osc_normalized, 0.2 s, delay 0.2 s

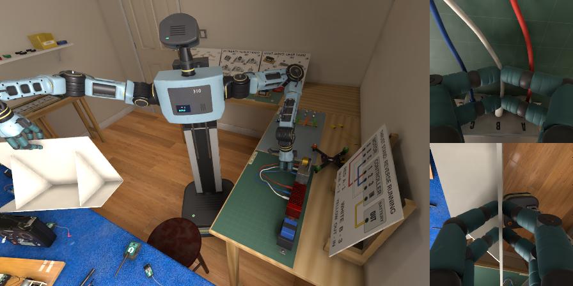R 405 -549 391, -17 0 -99, -99 0 17, 0, tips 19 -6 130, 19 6 130, -19 6 130, -19 -6 130. L 257 463 16, 9 18 -98, -90 44 0, 0, tips 19 6 109, 19 -8 109, -19 -7 109, -19 7 109. Base. Camera 986 129 800, -78 -3 -62, 2 100 -8

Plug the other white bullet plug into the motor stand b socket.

[-0.002, -0.001, 0.001, 0.000, 0.000, 0.000, 1.00, 0.000, 0.000, 0.000, 0.000, 0.000, 0.000, 0.000, 0.000, 0.000, 0.000, 0.000, 0.000, 0.002, -0.003, -0.002, 0.000, 0.000, 0.000, 0.45, 0.000, 0.014, 0.001, 0.000, -0.013, 0.001, 0.000, -0.015, 0.000, 0.000, 0.011, -0.002, 0.000, 0.000, 0.000]
